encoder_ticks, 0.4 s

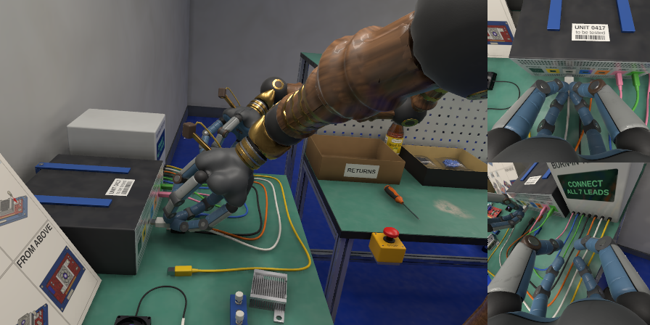R joints 98 43 -90 101 85 -57 109, 672 -433 60, 63 54 -56, -18 -59 -78, 36, tips 0 -28 179, 28 0 179, 0 27 179, -27 0 179. L joints 4 84 -117 91 -145 69 63, 763 -148 57, 69 -4 -72, 47 -74 49, 6, tips 0 13 178, 12 0 178, 1 -13 178, -14 2 178. Torso joints 343. Camera 745 492 454, -15 -91 -39, -99 13 8
3162,2539,1025,3192,3011,1396,3291,36,0,-28,179,28,0,179,0,27,179,-27,0,179,2089,3004,714,3081,395,2831,2760,6,0,13,178,12,0,178,1,-13,178,-14,2,178,343

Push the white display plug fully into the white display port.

3163,2539,1025,3192,3011,1396,3291,36,0,-28,179,28,0,179,0,28,179,-28,0,179,2090,3004,717,3073,405,2822,2751,0,0,11,177,10,0,176,0,-9,177,-10,0,176,343
